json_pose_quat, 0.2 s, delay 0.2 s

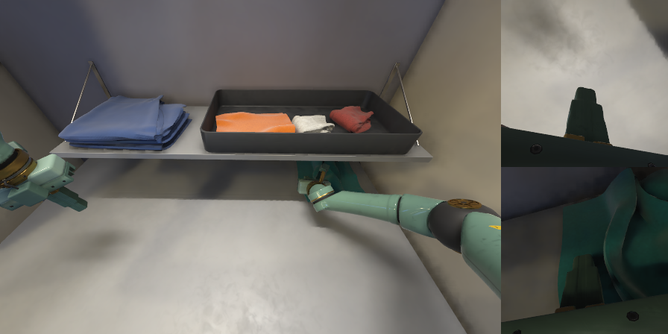R 676 -239 18, 87 -5 -49, -6 -100 0, 0. L 394 397 231, 13 -18 -97, 48 -85 22, 0. Base. Head 0 43. Camera 148 0 581, 73 0 -68, 0 -100 0
{"right": {"position": [0.676, -0.239, 0.018], "rotation": [0.013, 0.864, -0.025, 0.503], "gripper": 0.000}, "left": {"position": [0.394, 0.397, 0.231], "rotation": [0.105, 0.961, 0.253, 0.041], "gripper": 0.000}, "base": [0.000, 0.000, 0.000], "head": [0.001, 0.752]}

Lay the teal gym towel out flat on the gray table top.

{"right": {"position": [0.677, -0.230, 0.016], "rotation": [0.011, 0.864, -0.021, 0.503]}, "left": {"rotation": [0.104, 0.961, 0.253, 0.040]}}
